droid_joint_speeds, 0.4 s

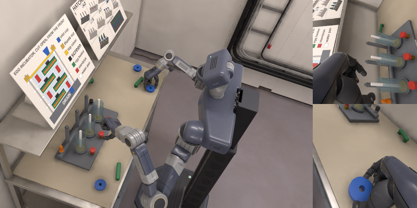R joints 93 46 -73 101 82 -88 -33, 382 -315 882, -14 21 -97, 79 61 2, 33, tips 15 12 125, 15 76 125, 7 44 67, -10 40 60, -21 40 55. L joints 73 66 -46 116 84 -81 -42, 461 272 1113, 57 11 -81, -44 88 -18, 25, tips 14 -19 124, 15 -75 126, 7 -44 74, -10 -40 66, -21 -39 60. Torso joints 555. Base. Camera 185 1097 2344, 6 -66 -75, -94 -28 17

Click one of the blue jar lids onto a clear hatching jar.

[0.00, 0.00, 0.00, 0.01, 0.00, 0.00, 0.01, 0.81, 0.000, 0.000, 0.000, 0.000, 0.000, 0.000, 0.000, 0.000, -0.007, 0.000, 0.003, -0.008, -0.001, 0.003, -0.006, 0.00, 0.00, 0.00, 0.00, 0.00, 0.00, 0.00, 0.75, 0.000, 0.000, 0.000, 0.000, 0.000, 0.000, 0.000, 0.000, 0.000, 0.000, 0.000, 0.000, 0.000, 0.000, 0.000, 0.000, 0.000, 0.000, 0.000]
